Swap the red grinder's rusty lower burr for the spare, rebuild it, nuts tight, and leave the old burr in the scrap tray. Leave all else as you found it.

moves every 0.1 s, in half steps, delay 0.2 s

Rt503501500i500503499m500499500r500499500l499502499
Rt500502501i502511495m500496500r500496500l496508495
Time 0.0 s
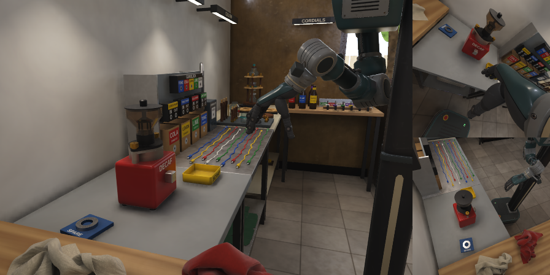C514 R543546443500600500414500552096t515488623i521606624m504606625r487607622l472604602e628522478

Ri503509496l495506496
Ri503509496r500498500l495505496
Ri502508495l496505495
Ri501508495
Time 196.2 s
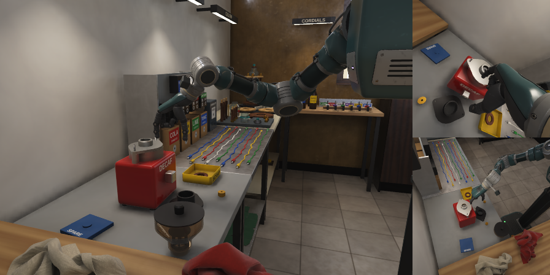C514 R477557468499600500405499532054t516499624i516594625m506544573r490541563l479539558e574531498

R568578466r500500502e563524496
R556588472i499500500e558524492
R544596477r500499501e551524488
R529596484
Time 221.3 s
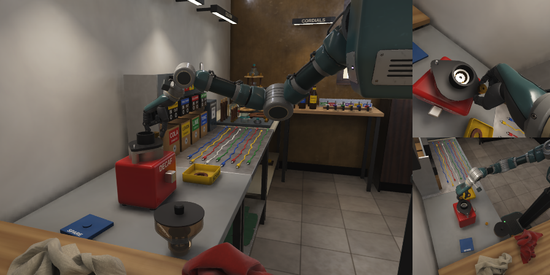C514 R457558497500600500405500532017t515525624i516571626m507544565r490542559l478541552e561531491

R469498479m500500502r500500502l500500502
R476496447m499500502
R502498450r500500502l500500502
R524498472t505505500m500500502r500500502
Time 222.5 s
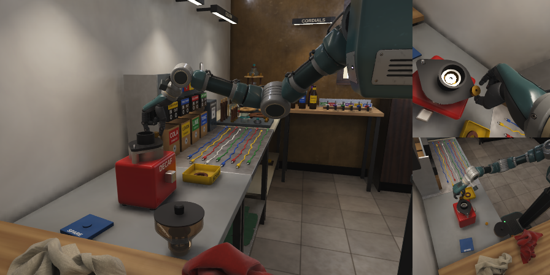C514 R454559497501600500405501533019t510522625i515568625m506543574r490541565l478539559e557530489

R533500515r500500501
R524498546t501501500
R502500545
R480500523
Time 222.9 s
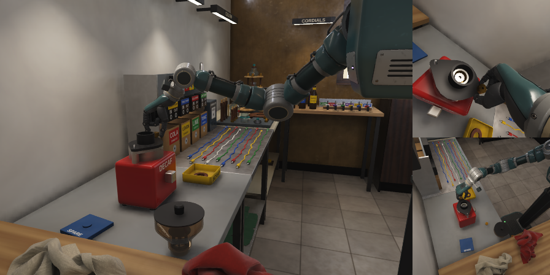C514 R457558496500600500405500532016t515526624i515571626m506543574r490540566l478539559e560532490

R470498477
R477496448t500499500
R502498450
R522498472t506505500
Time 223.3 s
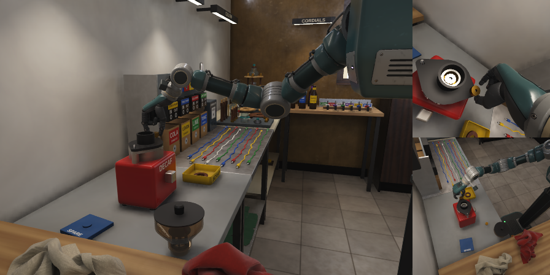C514 R454559497501600500405501533019t510522625i515568625m506543574r490540566l478540559e557530489

R533500515
R526500547t500501500
R502500545
R478500520
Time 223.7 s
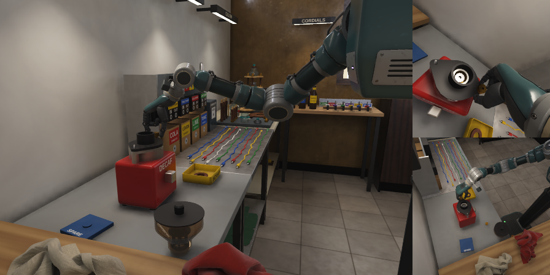C514 R458559498500600500405500532016t516526625i515571626m506543574r490540566l478540559e561531491

R470498477
R477496450
R502496450
R524498472t506505499
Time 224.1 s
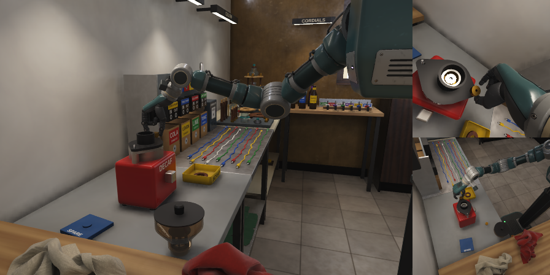C514 R454559497501600500405501533019t510521625i515568625m506543574r490540566l478540559e557530489

R533500515
R524500546t501501500
R502500545
R480500521t499499500
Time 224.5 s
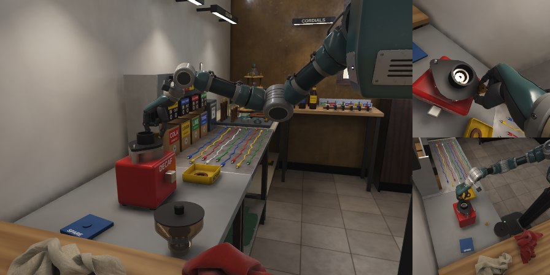C514 R458559498500600500405500532016t516526624i515571626m506543574r490540566l478540559e561531491

R470496477
R476496447
R502498450t502501500
R524498472t506505500
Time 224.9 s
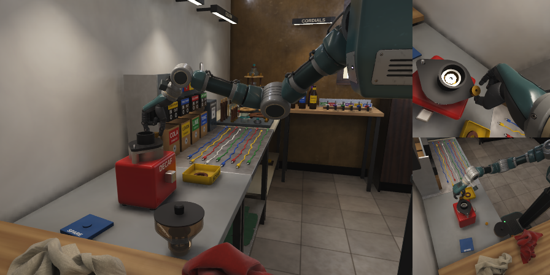C514 R454559497501600500405501533020t510521624i515568625m506543574r490540566l478540559e556530489

R534500518t502503500
R526498547
R502500545
R478500520
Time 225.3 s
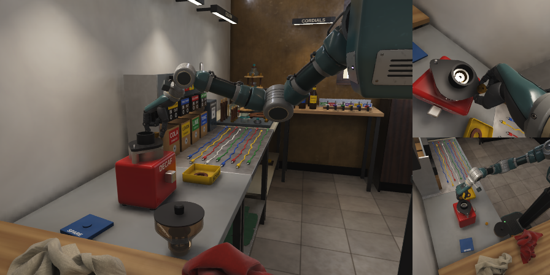C514 R458559498500600500405500532016t515526624i515571626m506543574r490540566l478540559e561532491

R467498478
R476496447
R502498450
R525498470t506505500e521510507
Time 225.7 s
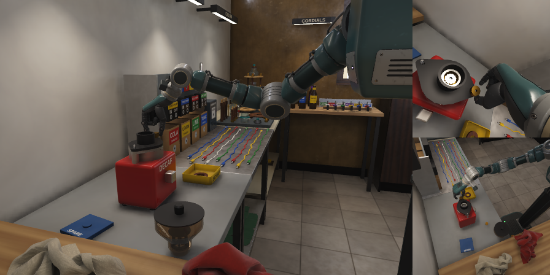C514 R454559499501600500405501533018t510523624i515568625m506543574r490540566l478540559e557530490

R535500516e531502521
R526498547e524492523
R502500545
R478500520t499500500
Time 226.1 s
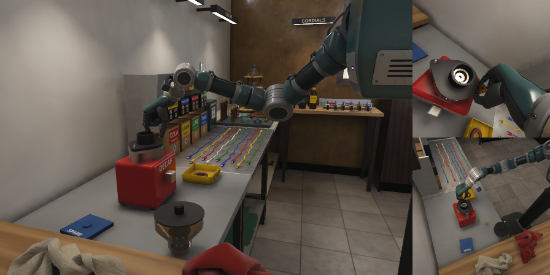C514 R458559497500600500405500532016t516526624i515571626m506543574r490540566l478540559e561531491

R468498476
R477496450
R502498450
R524498472t507505500
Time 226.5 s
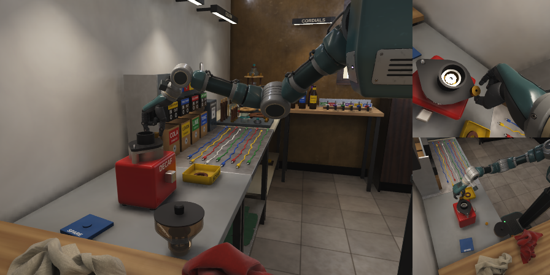C514 R454559497501600500405501533019t510521625i515568625m506543574r490540566l478540559e557530489

R533500515
R526498547t501501500
R502500545
R480500521
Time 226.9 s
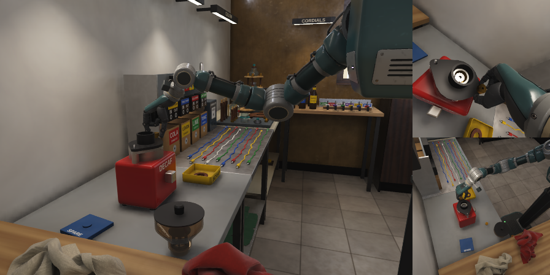C514 R457559496500600500405500532016t516526625i515571626m506543574r490540566l478540559e560532490

R468498476
R475498449
R502498450
R525498470t506505499
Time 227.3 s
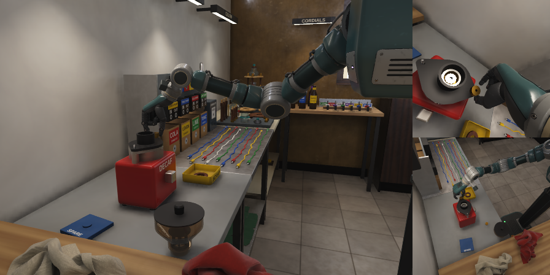C514 R454559499501600500405501533018t511523625i515568625m506543574r490540566l478540559e557530490

R533500515
R524498546t500501500
R501498547
R480500521t499500500
